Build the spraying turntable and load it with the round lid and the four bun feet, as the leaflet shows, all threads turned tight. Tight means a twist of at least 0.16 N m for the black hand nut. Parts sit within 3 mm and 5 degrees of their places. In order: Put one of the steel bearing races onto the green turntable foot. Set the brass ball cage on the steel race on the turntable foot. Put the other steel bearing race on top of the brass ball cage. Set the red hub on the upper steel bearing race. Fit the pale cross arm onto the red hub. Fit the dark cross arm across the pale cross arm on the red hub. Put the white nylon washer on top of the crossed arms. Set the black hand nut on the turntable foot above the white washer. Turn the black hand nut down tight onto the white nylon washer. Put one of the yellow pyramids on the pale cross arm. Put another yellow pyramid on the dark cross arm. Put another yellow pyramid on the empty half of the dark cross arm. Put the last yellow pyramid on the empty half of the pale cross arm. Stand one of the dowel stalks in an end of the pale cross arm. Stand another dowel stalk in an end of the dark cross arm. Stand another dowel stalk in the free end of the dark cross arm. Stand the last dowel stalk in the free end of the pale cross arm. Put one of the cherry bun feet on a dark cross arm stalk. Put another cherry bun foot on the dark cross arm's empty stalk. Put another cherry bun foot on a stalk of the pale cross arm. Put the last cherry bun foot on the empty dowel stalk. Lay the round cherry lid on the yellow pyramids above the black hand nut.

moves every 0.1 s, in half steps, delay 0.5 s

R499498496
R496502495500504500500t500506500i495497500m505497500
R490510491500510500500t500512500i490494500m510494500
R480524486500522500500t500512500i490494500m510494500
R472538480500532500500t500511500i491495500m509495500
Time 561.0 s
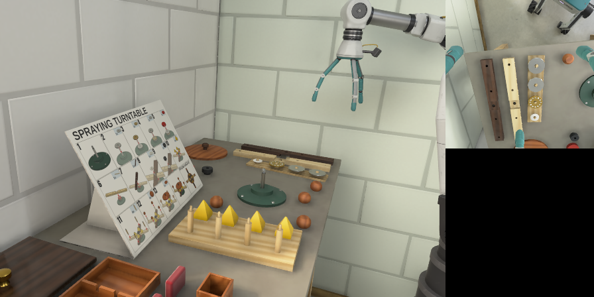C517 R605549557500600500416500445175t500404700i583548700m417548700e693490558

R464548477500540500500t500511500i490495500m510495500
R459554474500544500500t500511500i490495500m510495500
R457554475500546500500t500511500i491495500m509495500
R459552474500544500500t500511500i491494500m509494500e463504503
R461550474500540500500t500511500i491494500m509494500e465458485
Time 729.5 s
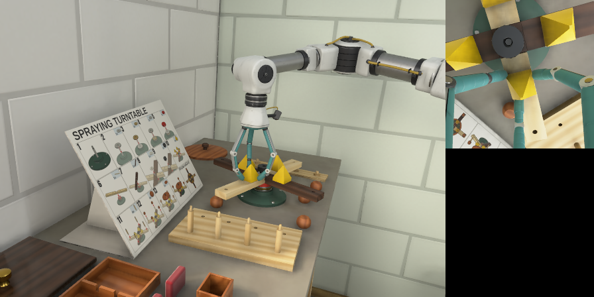C517 R525594492500600500506500400042t500472699i524513699m476513699e599510540

Rt500496500i503502500m497502500
Ri503502500m498502500
hold
hold
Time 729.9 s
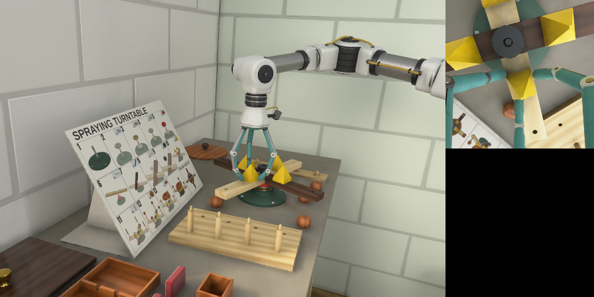C517 R525594492500600500506500400047t500470700i526514699m474514699e599510540

hold
R501476498t500506500i496498500m505498500
R501452496t500511500i491495500m510495500
R499418489t500512500i490495500m510494500
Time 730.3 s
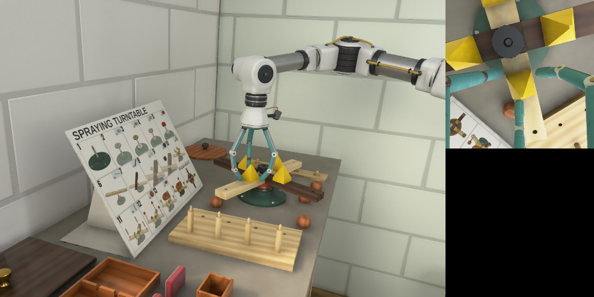C517 R525594492500600500506500400055t500466700i530516699m471516699e599510540

R499400475t500505500i491495500m504498500
R497416437t500505500i496498500m504498500
R495448399t500501500i500501500m501500500
R493486369t500506499i496498499m507496499
R491508354t500501500i499499500m501499500e438496426
R490520352t500503499i497498499m503498499e435504419
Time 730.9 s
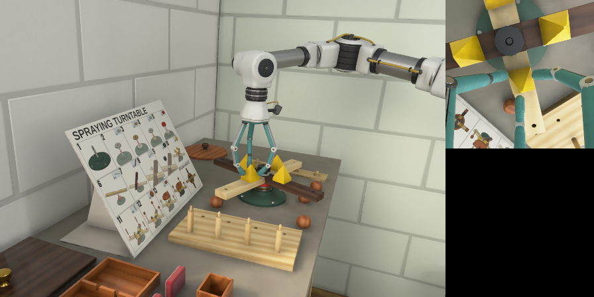C517 R525589492500600500506500400036t500476700i522512699m479512699e599507540

R490524350t500499501i501500501m498501501e437506414
R490526350
R492528352
R493526357
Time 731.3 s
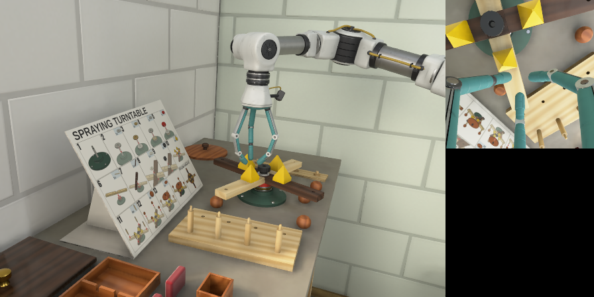C517 R524579476500600500506500400025t500482699i517510699m484509699e591502531

R492524367
R494518388
R497514414
R499508446
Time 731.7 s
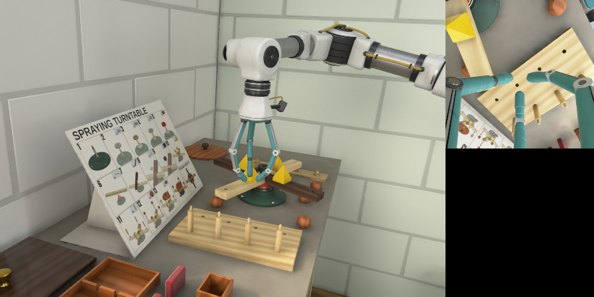C517 R522583453501600500506500400026t500481700i517509699m483510700e581503516

hold
hold
hold
hold
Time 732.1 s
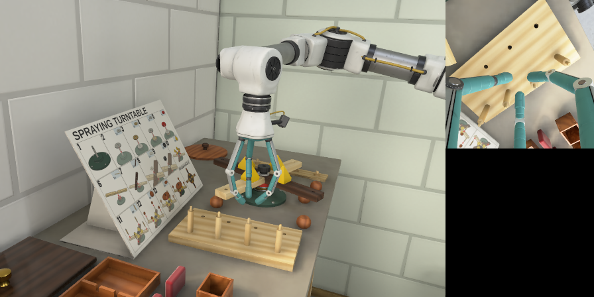C517 R521587433501600501506500400026t500481700i517510699m483510700e574505501

R502512499
R502526499
R502542499
R501548498
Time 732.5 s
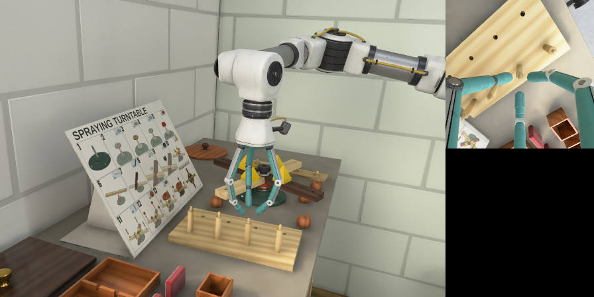C517 R521588428500600500506500400026t500481700i517510699m483510700e573505499

R501548496
R501542496
R501526498
hold
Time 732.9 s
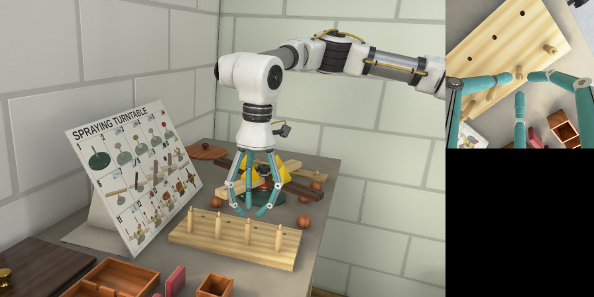C517 R521591428500600500506500400026t500481700i517510699m483510700e573507499

R502504499
Rt500504500i498499500m503498500
Rt500506500i496498500m505497500
R501498498t500506500i496498500
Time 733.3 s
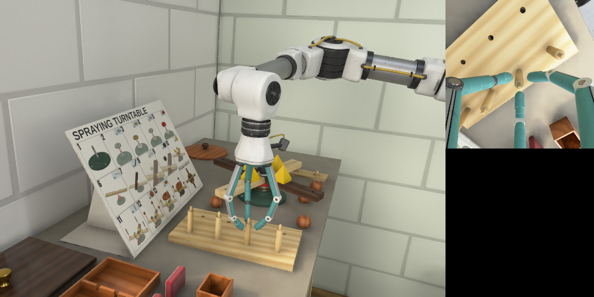C517 R521598428500600500506500400026t500481700i517510699m483510700e572511499

Rt500506500i496498500m505497500
Rt500505500i496498500m505497500
Ri496498500
Rt500503499i498499499m503498499
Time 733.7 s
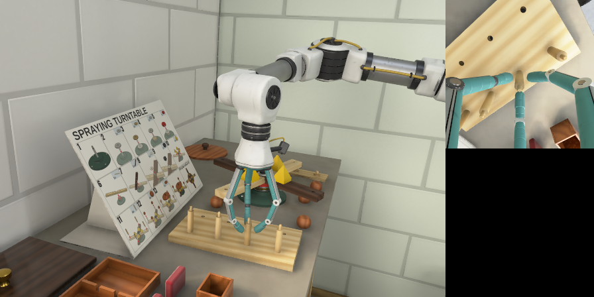C517 R521599428500600500506500400020t500485700i515509699m486508700e572511499

Rt500507497i493496497m508496496
Rt500510496i489494496m511493495
Ri489494496m511493495
Rt500508497
hold
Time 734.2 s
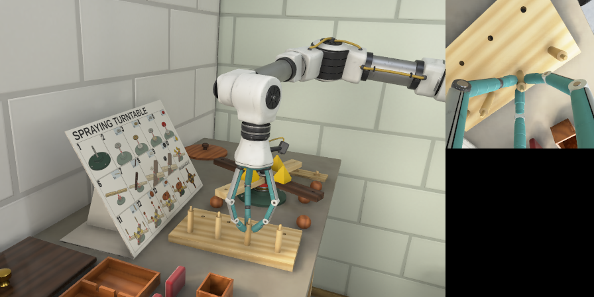C517 R521599428500600500506500400011t500490700i512507700m490506700e572511499

hold
R501482498
R502466499
R505442505
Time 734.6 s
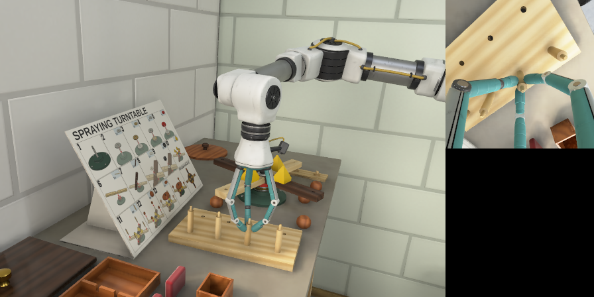C517 R521599428500600500506500400009t500492699i511507699m490506699e572511499

R510428517
R520418545
R532416571
R543424599
R550436616
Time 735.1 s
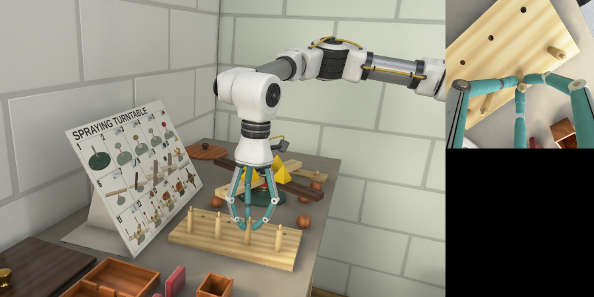C517 R521596428500600500506500400009t500492699i511507699m490506699e573509500

R555450623
R555458628
R555464628
R557466628e588486602
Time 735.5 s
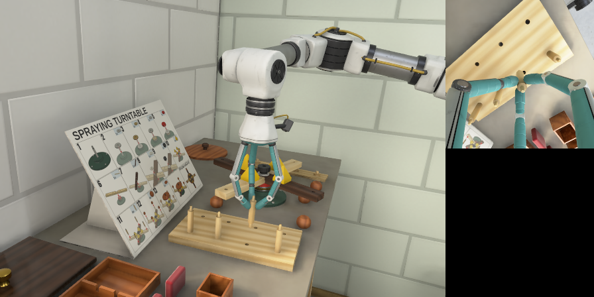C517 R524584436500600500506500400009t500492699i511507699m490506699e578502509

R557466628e593490599
R557466630t500507498i488494496e599492592
R555466630e599498584
R555466630e602500579
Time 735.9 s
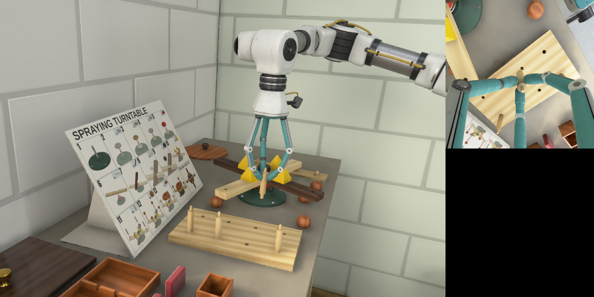C517 R532576456499600500506500400009t500492699i511507699m490506699e590499528

R555466628
R555466628
R557468628
R557468630
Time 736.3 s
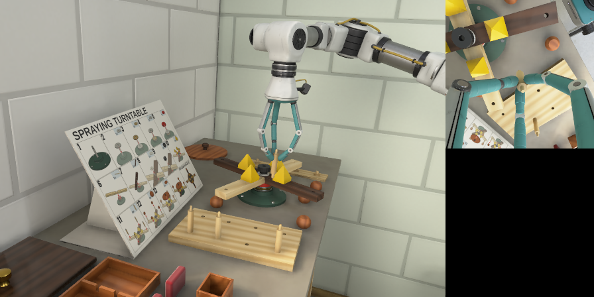C517 R540571474500600500506500400009t500492699i511507699m490506699e601497539

R557468630
R557474630i489495496m512495496
R555494628e602524537
R551518620e593528530
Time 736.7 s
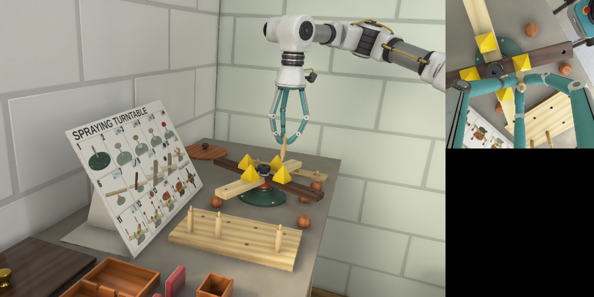C517 R549566498500600500506500400009t500491700i511506699m490506699e622498554

R539554590e574536525
R524582555e547538517
R512588522
R505574505
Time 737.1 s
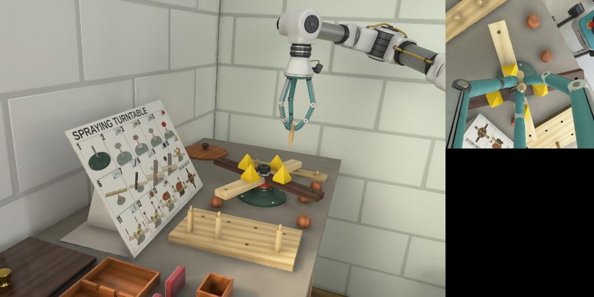C517 R558561519500600499506499400009t500491700i511507699m490506700e638501561

R502546499
hold
R501508496
hold
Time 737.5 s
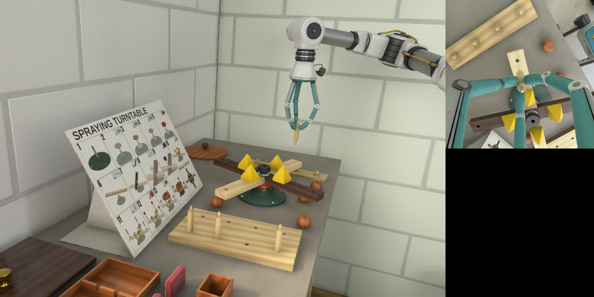C517 R564570534500600500506500400009t500491699i511507699m490506700e647506564

hold
hold
R500498500496500499500
R499502504494500498500
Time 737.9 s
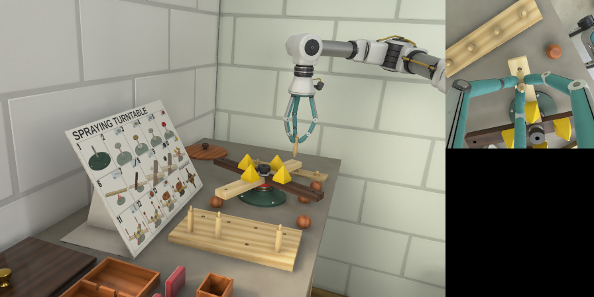C517 R564578534500600500506500400009t500491699i511507699m490506700e648508564

R499508504
R500514500
R501516498
R501518496
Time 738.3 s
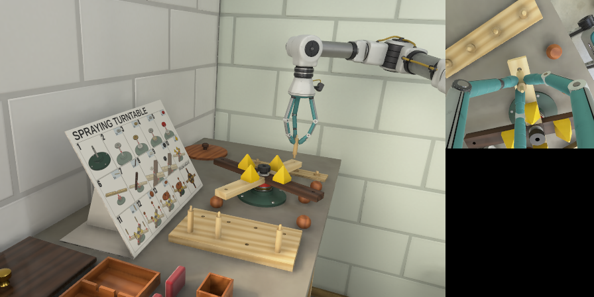C517 R564579534500600500506500400009t500491699i511507699m490506700e648508564

R501518496
R503516497m511493495
R502514499
R502512499
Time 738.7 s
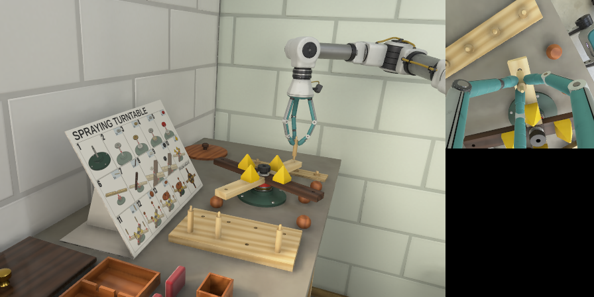C517 R564581535501600497506497400009t500491699i511507699m490506700e648509565

R501508498
hold
hold
hold
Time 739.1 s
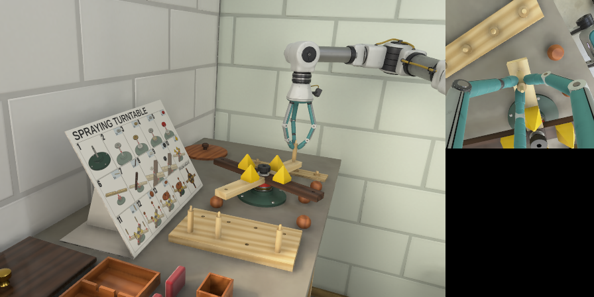C517 R564584535501600497506497400009t500491700i511507699m490506699e648510565

Rt500505498i491496497m509496497
Rt500502499i497499499m503499499
Rt500499500i501500500m499500500
Rt500499500i501501500m499500500
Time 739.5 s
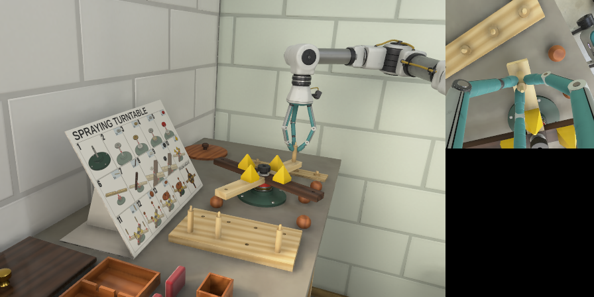C517 R564585535501600497506497400009t500491700i511507699m490506699e648511565

Rt500498500i501501500m498501500
Rt500498500i502501500
Rt500493500i505502500m496503500
Rt500492500i505502500m496502500
Rt500494500i502501500
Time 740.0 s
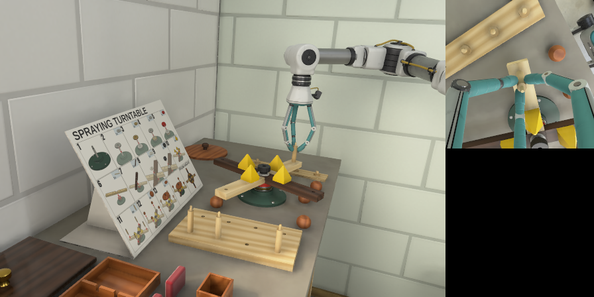C517 R564585535501600497506497400012t500490700i512507700m489506700e648511565

hold
hold
hold
R501478496
